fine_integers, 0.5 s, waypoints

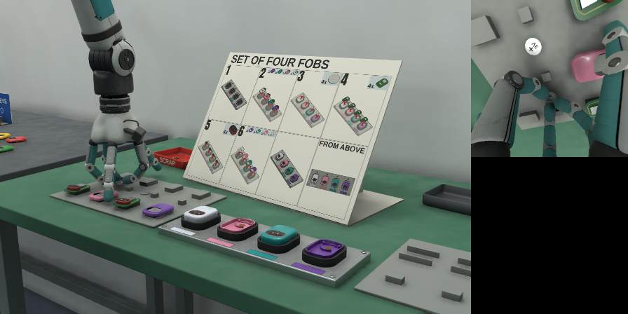R 536 -88 814, 0 1 -100, -6 100 0, 14, tips 0 -15 133, 103 -33 137, 9 12 133, -8 12 132, -107 -35 134. Base. Camera -388 -700 1138, 90 35 -24, 36 -93 -1
53583,-8837,81392,-995,31358,78,1425,0,-1522,13270,10302,-3348,13663,909,1247,13266,-842,1208,13239,-10748,-3468,13419,0,0,0

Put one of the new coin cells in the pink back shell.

53528,-8898,82196,-993,31442,68,1110,0,-1369,13193,10205,-3300,13730,827,1102,13096,-805,1152,13164,-10771,-3498,13421,-20,2,0
